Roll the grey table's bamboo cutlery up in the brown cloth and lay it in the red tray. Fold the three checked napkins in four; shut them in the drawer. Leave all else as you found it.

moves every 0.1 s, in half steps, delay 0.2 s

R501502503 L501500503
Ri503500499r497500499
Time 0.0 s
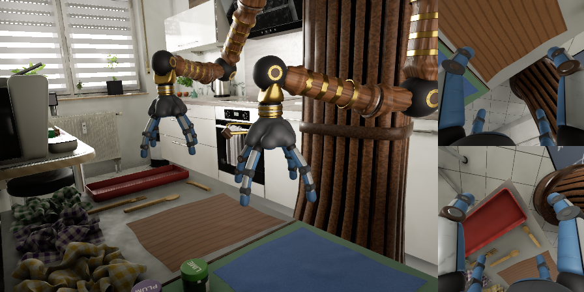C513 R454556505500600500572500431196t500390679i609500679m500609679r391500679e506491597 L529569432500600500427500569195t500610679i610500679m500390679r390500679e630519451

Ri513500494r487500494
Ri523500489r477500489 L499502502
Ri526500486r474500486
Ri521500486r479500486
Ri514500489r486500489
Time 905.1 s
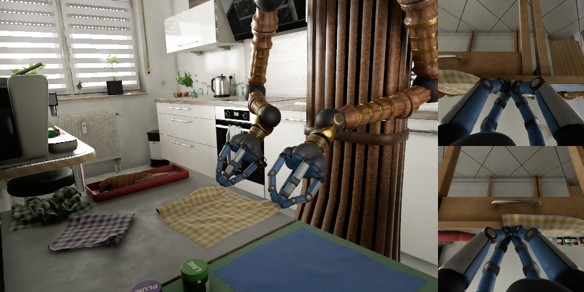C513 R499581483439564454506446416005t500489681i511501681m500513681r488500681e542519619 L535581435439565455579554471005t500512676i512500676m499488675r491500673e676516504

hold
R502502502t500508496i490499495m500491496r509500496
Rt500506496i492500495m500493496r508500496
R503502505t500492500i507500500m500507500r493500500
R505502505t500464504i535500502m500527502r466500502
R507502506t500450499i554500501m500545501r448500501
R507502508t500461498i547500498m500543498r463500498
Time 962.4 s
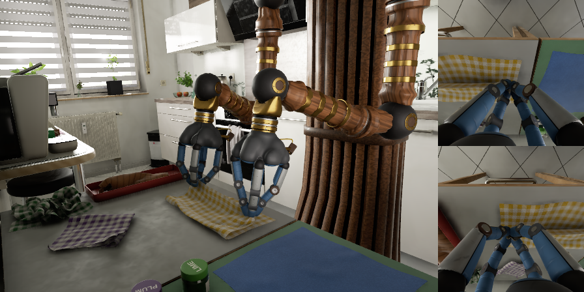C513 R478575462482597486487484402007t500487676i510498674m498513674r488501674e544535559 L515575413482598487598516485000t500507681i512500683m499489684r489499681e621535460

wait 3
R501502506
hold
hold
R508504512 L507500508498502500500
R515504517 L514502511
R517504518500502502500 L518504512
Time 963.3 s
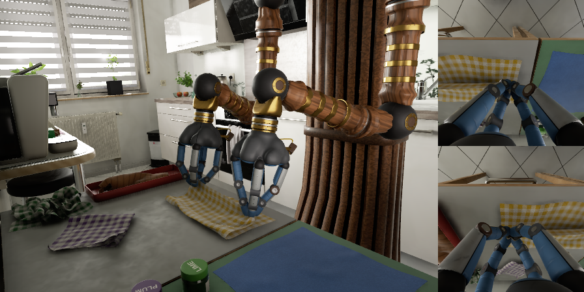C513 R478575463483598486487484402007t500487676i510498674m498513674r488501674e544535559 L515575413482598487598516485000t500507681i512500683m499489684r489499681e621535460

R515506517 L516504512
R513508515 L514506509
R512510513500500498500 L512510509
R508514512 L512514511500500498500
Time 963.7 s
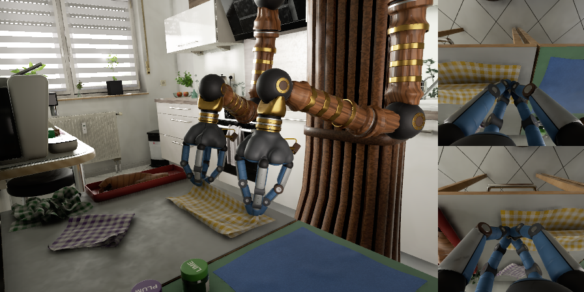C513 R481576465481597487486484402007t500487676i510498675m499513674r488501674e538534567 L518575415482597487597516484000t500507681i512500683m499489684r489499681e626535458

R508514510500500498500 L510514508i473500485r523501486
R504508509500500498500t500504498i495502497m501494498r504499498 L507510506500500498500t500489493i480500488m501521488r517501489
R503502507t500497501i505502502m501502502r496499502 L505502505t500494496i488500492m501512492r510501494e488500498
Rt500491502i512502504m501509504r489499504 Lt500505498i501500496m501500495r499501497
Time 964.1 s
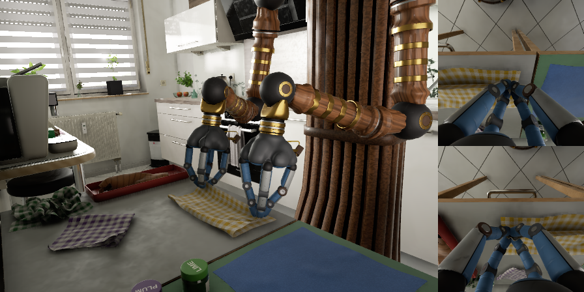C513 R483578467483598487486485402007t500487676i510498675m499513674r488501674e536534571 L520578416483598487598515484000t500507681i512500683m499489684r489499681e630535457

R503498505r490499505 L502498502t500500499i496500496m501504495r504501498
R503498505t500491501i511500502m500510502r489500503 L502498502t500506499i501499495m502499495r498501498
R503498505t500496501i505500501m500505501r495500501 L503498505t500502500i498499496m501500497r501501498
R503498505t500495500i505500500m500505500r495500500 L503498505t500507499i503499495m501494496r496501497
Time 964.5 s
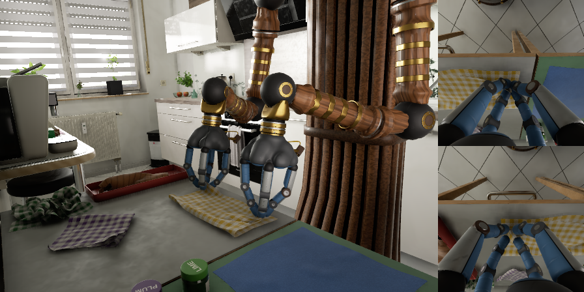C513 R484578467483598488486485402021t500479678i520500678m500520678r480500678e536534572 L521578417483598487598515484002t500510679i514501681m499488680r487499680e630535456

Rt500497500 L503498505t500503500i501499497m501496498r498501498
R501500504t500496500i504500500m500504500r496500500 L503498505t500507500i507499497m501490499r493500498
R503498505m500504500r497500500 Lt500504500i505500501m500494502r495500500
R503498505t500496500i505500500m500505500r495500500 L501498504t500509500i509500502m499491503r491499501
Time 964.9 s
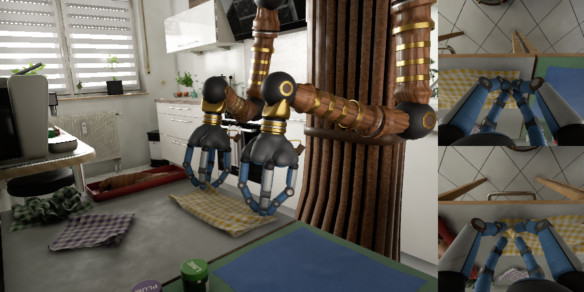C513 R484577468483598487486485402033t500473678i526500678m500526678r474500679e536534572 L521577417483598487598515484011t500516679i515500676m501485676r484501678e631535456

R503498505 L503498505t500505500i505501503m499496503r495499502
Rt500496500i505500500m500504500r496500500 L503498503t500509500i509501502m499492501r491500501
R503500505r497500500 L503498503t500503500i504500501m500497500r497500500
R503498505t500496500i504500500m500504500r496500500 L503498505t500507500i507500500m500492500r492500500
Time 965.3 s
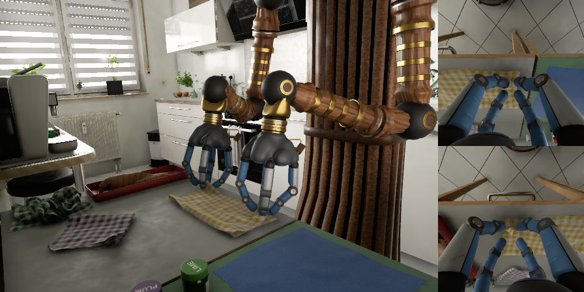C513 R485577468483598487486485402043t500469678i531500678m500531678r469500679e536534572 L522577417483598487598515484028t500524679i524500678m500476679r476500678e631535455

L503498505t500503500i503500500m500497500r497500500
R501498504t500496500i504500500m500504500r496500500 Lt500508500i507500500m500492500r492500500
L502498502t500507500i508500500m500493500r493500500
R501500504
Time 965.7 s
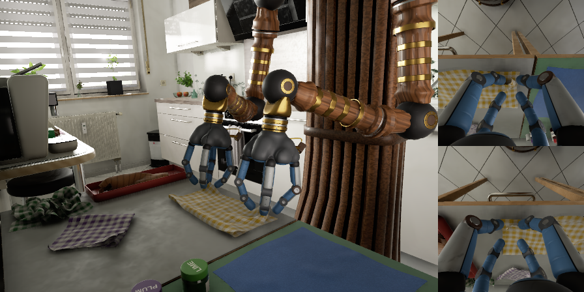C513 R485576468483598487486485402051t500465678i535500678m500535678r465500679e536534573 L522576418483598487598515484041t500530679i530500678m500470679r470500678e632535455

hold
L501502504
hold
R501500504
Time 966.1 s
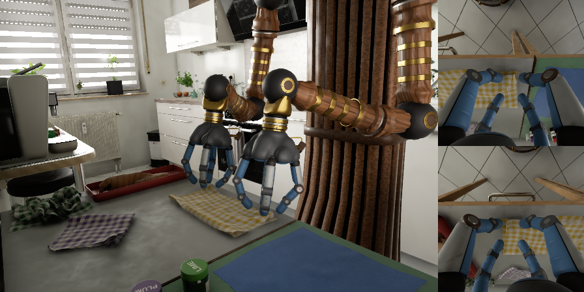C513 R485576468483598487486485402056t500462679i538500678m500537678r463500679e536534573 L522576418483598487598515484055t500537679i538500678m500463679r463500678e632535455

R506500509 L507500506
R510498512500500500500 L512498509
R513494515 L516496512
R515492515 L520492512
R514486511500500498500 L525488509500500502500
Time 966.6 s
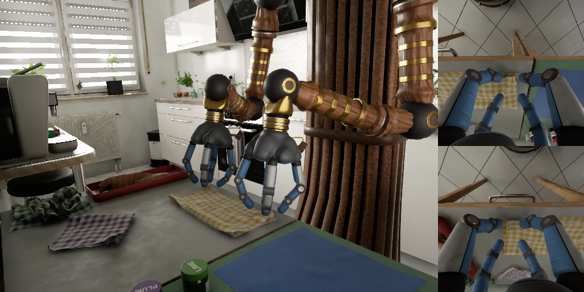C513 R486576469483598488486485402056t500462679i538500678m500538678r463500679e535533575 L524576418483598487598515484055t500537679i538500678m500463679r463500678e634535454

R512482502502500498500t500497500i503500500m500504500r496500500 L523484505t500504500i503500500m500496500r496500500
R511478496502500498500t500491500i509500500m500509500r491500500 L525480499500500502500t500507500i507500500m500492500r492500500
R513476495503500497500t500486500i514500500m500514500r486500500 L523474497497500503500
R513476495t500483500i517500500m500517500r483500500 L524474495
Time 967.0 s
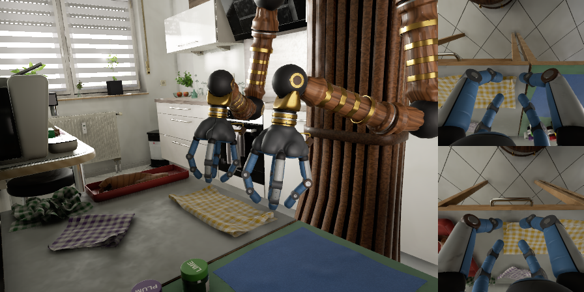C513 R489572471484598488486486402057t500461679i538500678m500538678r462500679e534533576 L528573420482598487597516484056t500538679i538500678m500462679r462500678e639534452

R512480492502500498500t500487500i514500500m500514500r486500500 L522474494498500502500
R511482488503500497500 L521476490497500503500
R510482484 L521478488
R506482481502500498500 L521478488498500502500
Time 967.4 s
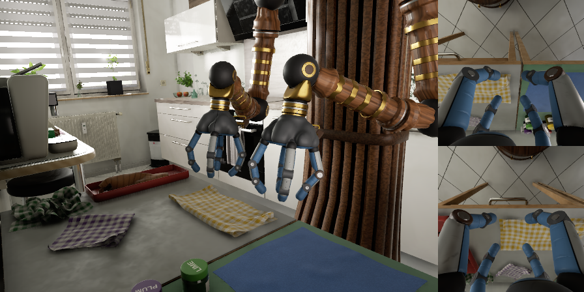C513 R492567469486599490486488402093t500443679i556500679m500556678r444500679e538534569 L533567418480597485597518484069t500544679i545500679m500455679r455500678e645533450

R503484476503500497500 L521478488497500503500
R504486472 L521480486497500503500
R502486472502500498500 L519480486497500503500e508496493
R500488473502502498500 L519482488
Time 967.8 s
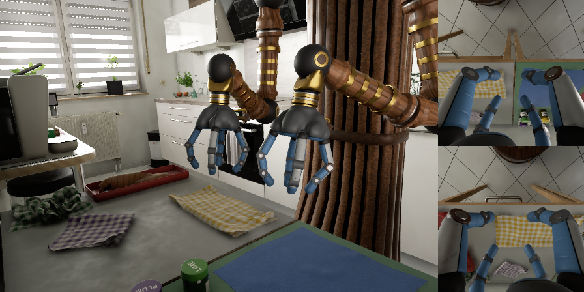C513 R493563464489599492486490401099t500440679i559500679m500559678r441500679e548535555 L538561415478596484597520483069t500544679i545500679m500455679r455500678e649532449

R500490473 L517484489498500502500
R500494480500500500500 L512488492
R501498488 L509492496498500502500
R501500496500500500500
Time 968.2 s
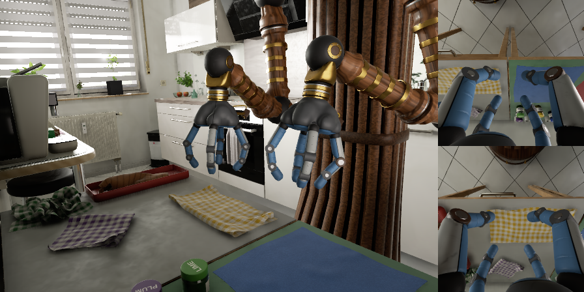C513 R493559456491599493485492401100t500440679i559500679m500559678r441500679e558532538 L542557411475595482596522483069t500544679i545500679m500455679r455500678e654530447

hold
hold
hold
hold
